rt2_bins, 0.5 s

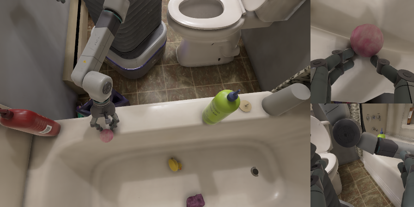R 318 102 345, -35 93 -13, 94 35 -2, 126, tips 0 -75 146, 12 74 147, -12 74 147. L 620 465 34, 39 18 -90, 83 -50 26, 28, tips 0 23 146, 12 -23 147, -12 -22 147. Camera 612 735 744, -28 -22 -93, -62 78 0

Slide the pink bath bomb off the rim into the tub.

0 128 128 128 128 128 128 0 128 128 128 128 128 128 128 128 128 140 140 128 128 128 128 197 128 128 128 128 128 128 128 128 128
